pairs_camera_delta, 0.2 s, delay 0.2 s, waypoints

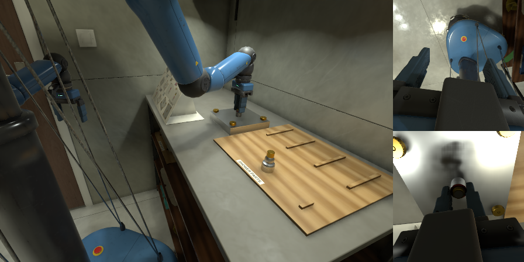R 196 -102 874, -1 89 46, 38 43 -82, 27. L -531 -55 817, -1 89 45, 100 5 -7, 94. Base. Camera 377, 1 -89 -46

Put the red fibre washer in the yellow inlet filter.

R: position x=+0 y=+1 z=+0 rotation rx=-0.1 ry=+0.0 rz=+0.0 grip=+9 | L: position x=+0 y=+1 z=+0 rotation rx=+0.3 ry=+0.4 rz=+0.2 | base forward=+0 left=+0 turn_left=+0.0
